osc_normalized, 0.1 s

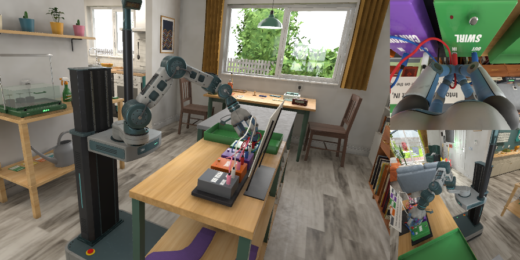R 651 225 124, 62 2 -78, 53 72 45, 3, tips 0 -8 157, 8 0 157, 0 14 160, -15 0 160. Base. Camera 899 -949 517, -41 86 -31, 89 45 6

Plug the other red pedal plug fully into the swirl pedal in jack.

[-0.001, 0.001, -0.021, 0.000, 0.000, 0.000, 1.00, 0.000, -0.006, 0.002, 0.008, 0.000, 0.004, 0.000, 0.000, 0.000, 0.000, 0.000, 0.000, 0.000, 0.000, 0.000]
